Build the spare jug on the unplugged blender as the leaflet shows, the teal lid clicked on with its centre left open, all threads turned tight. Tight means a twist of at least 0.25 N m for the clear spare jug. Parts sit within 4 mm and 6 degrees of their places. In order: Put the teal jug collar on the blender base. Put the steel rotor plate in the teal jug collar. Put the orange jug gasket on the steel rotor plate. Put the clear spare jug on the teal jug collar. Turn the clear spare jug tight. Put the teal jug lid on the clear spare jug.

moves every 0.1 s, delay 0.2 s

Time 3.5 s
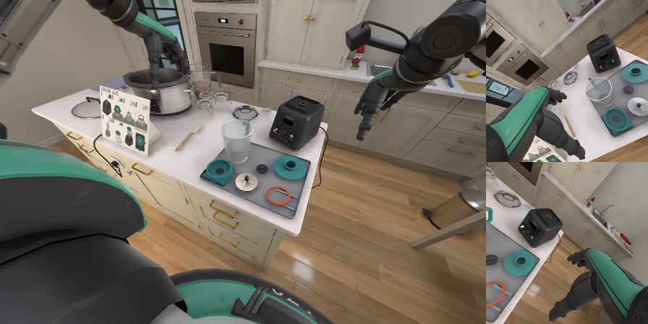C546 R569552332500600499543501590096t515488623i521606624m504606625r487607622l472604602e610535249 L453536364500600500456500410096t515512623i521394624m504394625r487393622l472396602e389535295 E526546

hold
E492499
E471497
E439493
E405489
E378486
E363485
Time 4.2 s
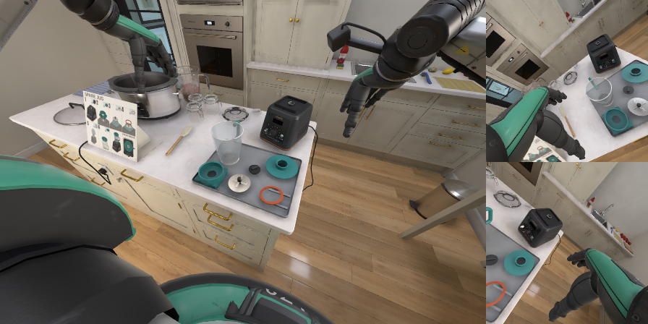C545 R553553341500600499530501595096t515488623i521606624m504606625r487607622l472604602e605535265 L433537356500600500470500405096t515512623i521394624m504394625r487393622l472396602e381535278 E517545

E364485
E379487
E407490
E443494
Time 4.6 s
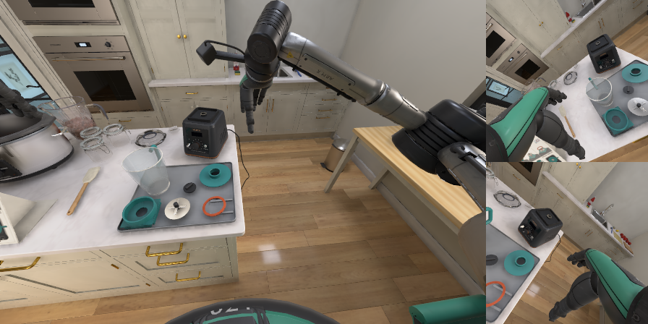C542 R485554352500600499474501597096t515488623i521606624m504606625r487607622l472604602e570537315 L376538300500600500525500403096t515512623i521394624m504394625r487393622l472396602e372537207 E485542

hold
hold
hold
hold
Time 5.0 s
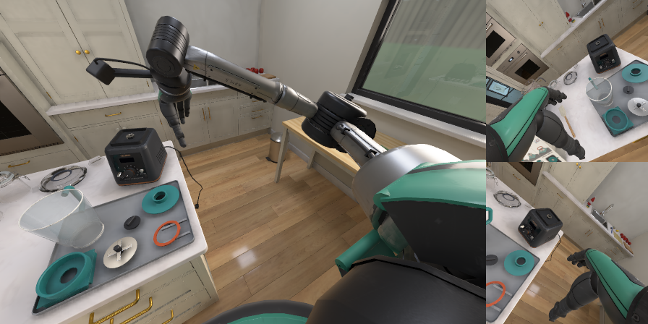C540 R454555344500600499451501587096t515488623i521606624m504606625r487607622l472604602e545537330 L361539266500600500549500413096t515512623i521394624m504394625r487393622l472396602e382537175 E470540

hold
hold
hold
R500504500e503498501 L500505500e500508502
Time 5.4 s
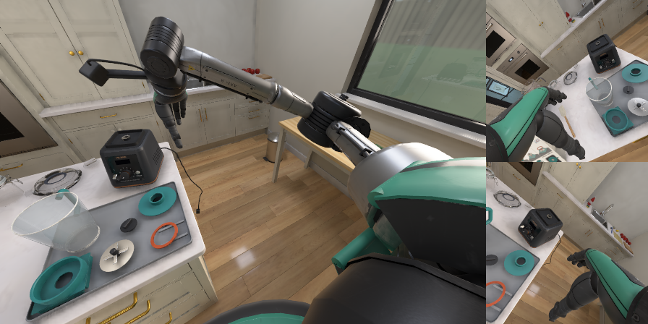C540 R453555344500600499450501587096t515488623i521606624m504606625r487607622l472604602e545537330 L361539265500600500549500413096t515512623i521394624m504394625r487393622l472396602e382537174 E470540

R500513500e505499501 L500513500e498520506
R500520500e506505502 L500520500e497530508
R500521501e504510502 L500521500e498531507
R500515500e503509501 L500516500e498525506
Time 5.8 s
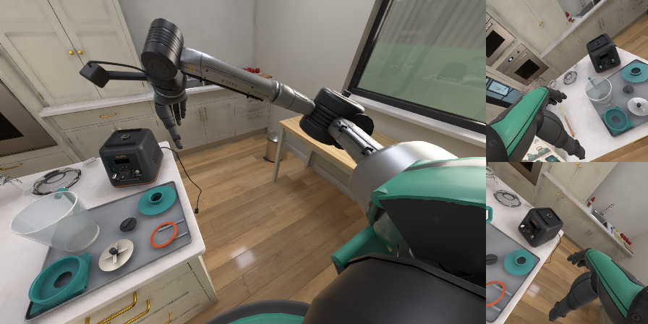C540 R453556344500600499450501587096t515488623i521606624m504606625r487607622l472604602e546535330 L361539265500600500549500413096t515512623i521394624m504394625r487393622l472396602e381542176 E470540

R500507500e502502502 L500507499e499515504
R501501499e502498500 Le499506503
hold
hold
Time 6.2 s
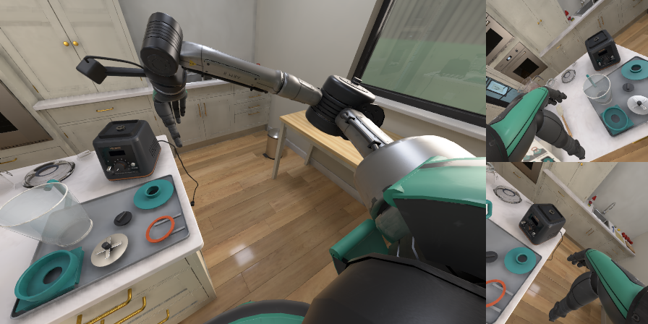C541 R453554343500600499450501587096t515488623i521606624m504606625r487607622l472604602e548529329 L362538264500600500549500413096t515512623i521394624m504394625r487393622l472396602e382542177 E470540

hold
hold
B500499503
B500495510
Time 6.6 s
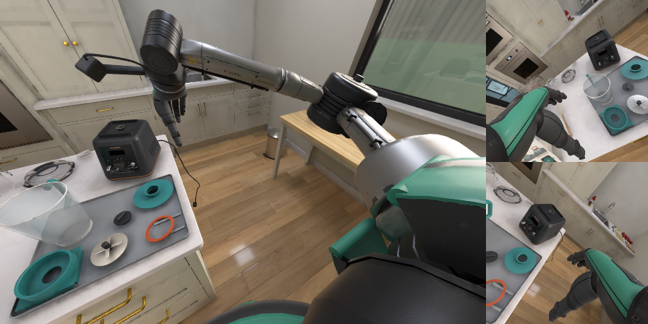C541 R454554343500600499450501587096t515488623i521606624m504606625r487607622l472604602e548529330 L362538264500600500549500413096t515512623i521394624m504394625r487393622l472396602e381542177 E470540

B501490519
B501485529
B502480539
B502475548
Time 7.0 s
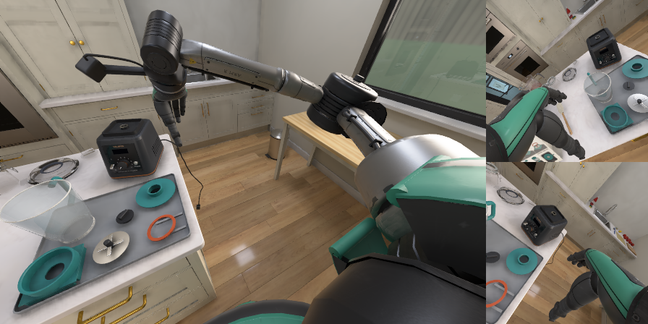C541 R454554343500600499450501587096t515488623i521606624m504606625r487607622l472604602e548529331 L362538264500600500549500413096t515512623i521394624m504394625r487393622l472396602e383542177 E470540

B503472555
B504469563
B504465569
B504462574
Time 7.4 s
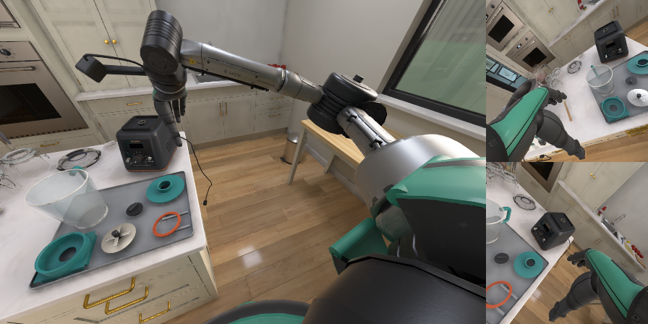C541 R454554343500600499450501587096t515488623i521606624m504606625r487607622l472604602e547529332 L362538264500600500549500413096t515512623i521394624m504394625r487393622l472396602e384542176 E470540

B505460578
B506459581
B505458583
B505458583
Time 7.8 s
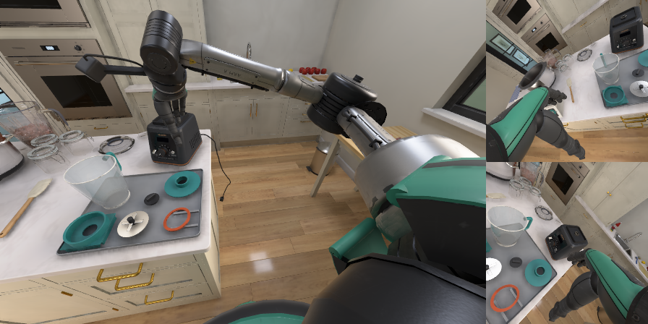C541 R454554343500600499450501587096t515488623i521606624m504606625r487607622l472604602e547529333 L362538264500600500549500413096t515512623i521394624m504394625r487393622l472396602e385543175 E470540

B505459581
B505460579
B505462576
B505464571
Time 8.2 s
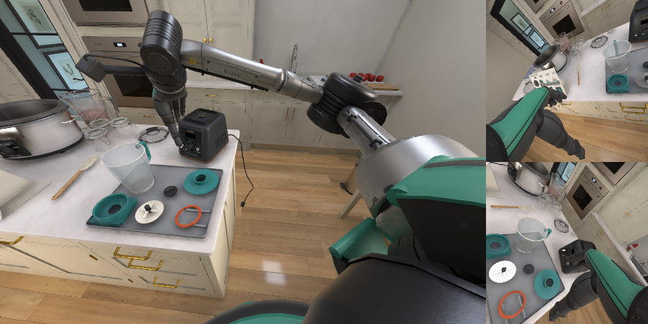C541 R453554343500600499450501587096t515488623i521606624m504606625r487607622l472604602e547529332 L362538264500600500549500413096t515512623i521394624m504394625r487393622l472396602e384543175 E470540

B504467565
B503471558
B502475550
B502479542
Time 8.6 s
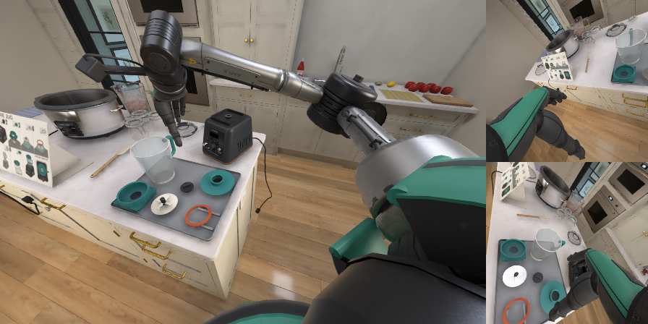C541 R453554343500600499450501587096t515488623i521606624m504606625r487607622l472604602e547529331 L362538264500600500549500413096t515512623i521394624m504394625r487393622l472396602e383543176 E470540

B501483533
B501488523
B500493512
hold
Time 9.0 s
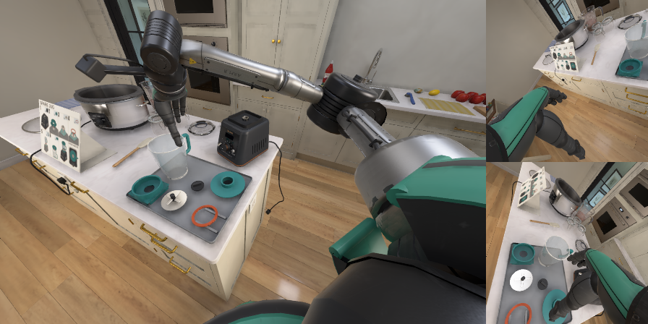C541 R453554343500600499450501587096t515488623i521606624m504606625r487607622l472604602e548529330 L362538264500600500549500413096t515512623i521394624m504394625r487393622l472396602e382542177 E470540

B500500501
B501499503
B500498504
B500497505
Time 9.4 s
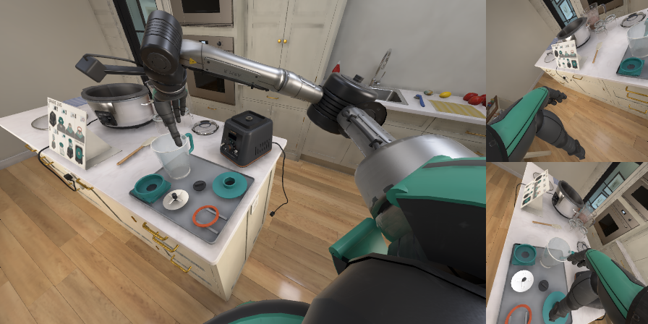C541 R454554343500600499450501587096t515488623i521606624m504606625r487607622l472604602e548529330 L362538264500600500549500413096t515512623i521394624m504394625r487393622l472396602e382542177 E470540

B500497507
R501499500 B500496509
B500495510
B501494511
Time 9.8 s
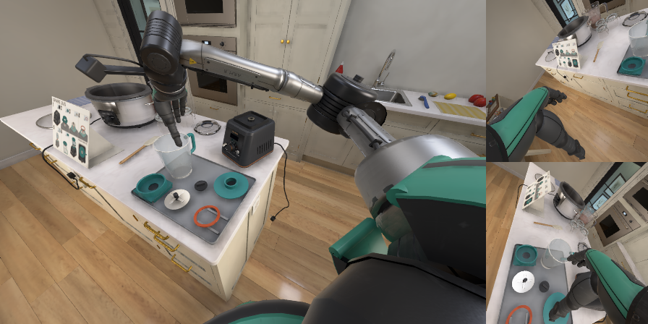C541 R453554343500600499450501587096t515488623i521606624m504606625r487607622l472604602e548529330 L362538264500600500549500413096t515512623i521394624m504394625r487393622l472396602e381542177 E470540

B501493513
B500493514
B500493514
B501492515
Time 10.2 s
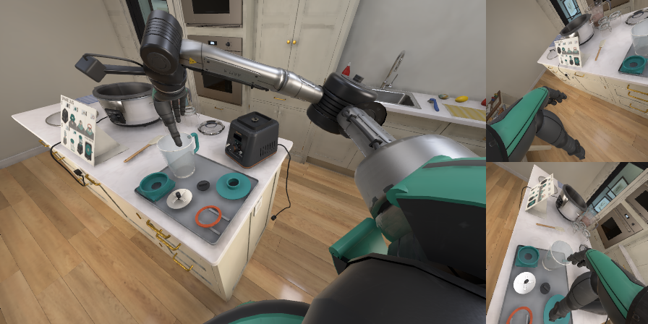C541 R454554343500600499450501587096t515488623i521606624m504606625r487607622l472604602e548529330 L362538264500600500549500413096t515512623i521394624m504394625r487393622l472396602e382542177 E470540

B501491517
B500491517
B500491517
B501491518
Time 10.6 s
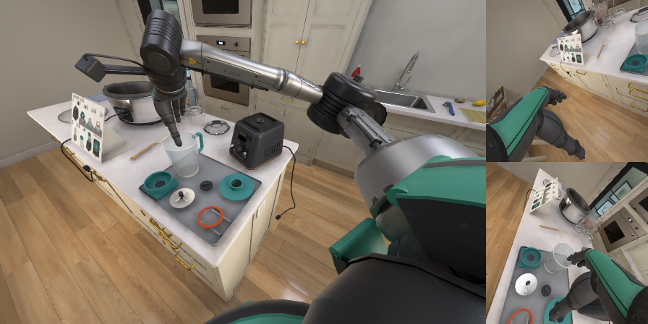C541 R454554343500600499450501587096t515488623i521606624m504606625r487607622l472604602e548529330 L362538264500600500549500413096t515512623i521394624m504394625r487393622l472396602e382542177 E470540

B501491518
L500500500 B501491518
B501491518
B501491518
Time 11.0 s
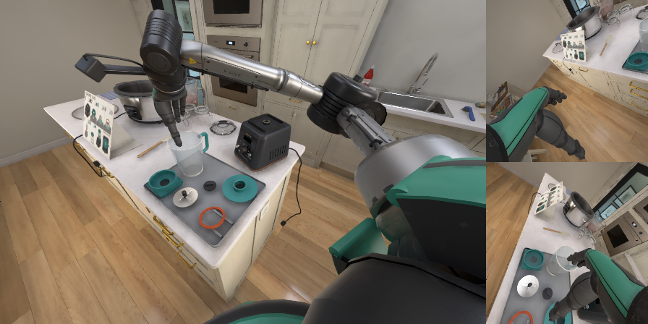C541 R453554343500600499450501587096t515488623i521606624m504606625r487607622l472604602e548529330 L362538264500600500549500413096t515512623i521394624m504394625r487393622l472396602e382543177 E470540

B500491517
B500491517
B501492517
B501492516
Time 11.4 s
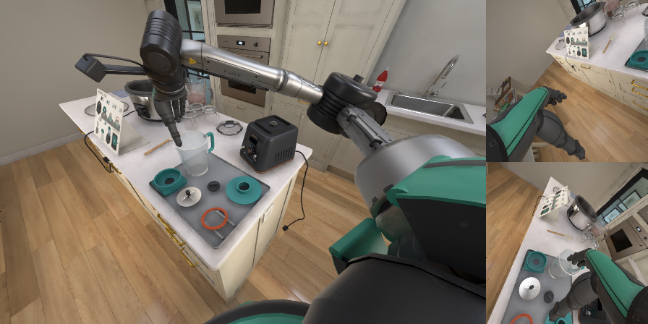C541 R454554343500600499450501587096t515488623i521606624m504606625r487607622l472604602e548529330 L362538264500600500549500413096t515512623i521394624m504394625r487393622l472396602e382543177 E470540

B500493514
B500493514
B501494513
B501494511
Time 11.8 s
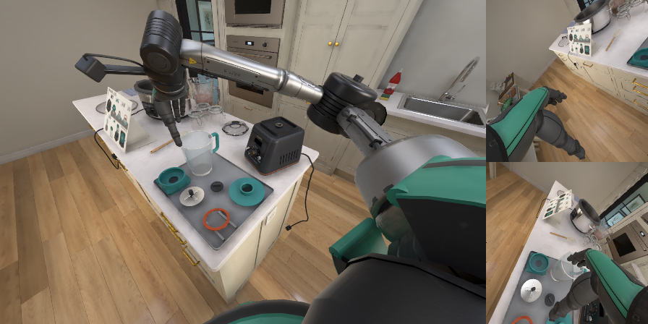C541 R453554343500600499450501587096t515488623i521606624m504606625r487607622l472604602e548529330 L362538264500600500549500413096t515512623i521394624m504394625r487393622l472396602e382543177 E470540

B500495510
B500495509
B500496508
B500497506
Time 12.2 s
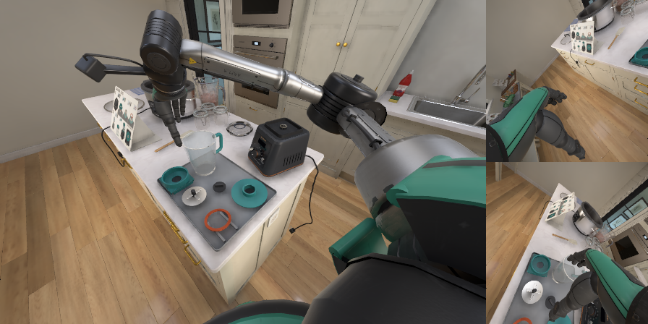C541 R453554343500600499450501587096t515488623i521606624m504606625r487607622l472604602e548529330 L362538264500600500549500413096t515512623i521394624m504394625r487393622l472396602e382543177 E470540

B500498504
B500498503
hold
hold
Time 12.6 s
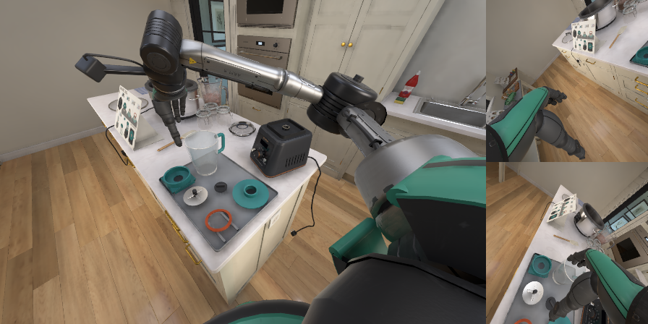C541 R453554343500600499450501587096t515488623i521606624m504606625r487607622l472604602e548529330 L362538264500600500549500413096t515512623i521394624m504394625r487393622l472396602e381543177 E470540

hold
hold
hold
hold
hold
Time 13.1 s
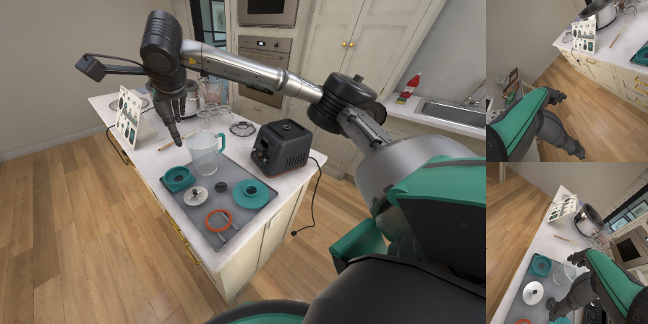C541 R453554343500600499450501587096t515488623i521606624m504606625r487607622l472604602e548529330 L362538264500600500549500413096t515512623i521394624m504394625r487393622l472396602e381543177 E470540

hold
hold
hold
hold
hold
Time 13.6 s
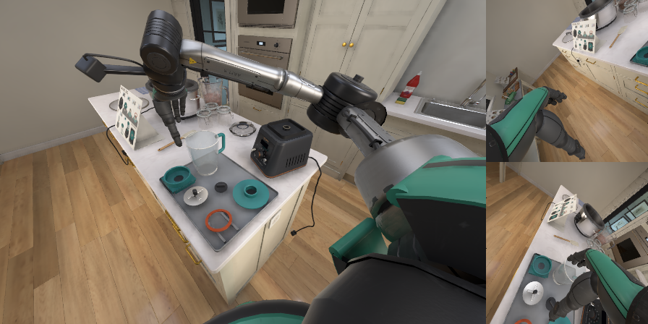C541 R453554343500600499450501587096t515488623i521606624m504606625r487607622l472604602e548529330 L362538264500600500549500413096t515512623i521394624m504394625r487393622l472396602e381543177 E470540

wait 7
B499499503
B497493515
B494485532
B492478548
B490474557
B489473560
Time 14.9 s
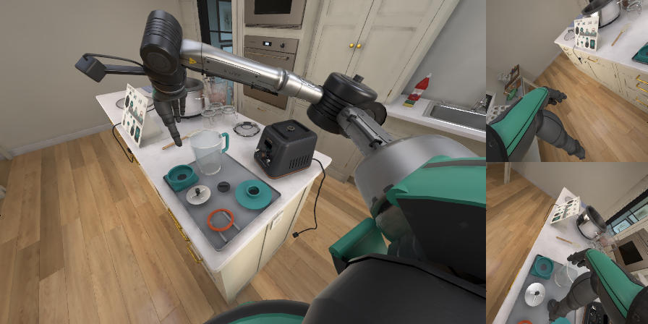C541 R454554343501600499450501587096t515488623i521606624m504606625r487607622l472604602e549529331 L362539264501600500549500413096t515512623i521394624m504394625r487393622l472396602e385542175 E470540

B490475555
B492480544
B495488527
hold
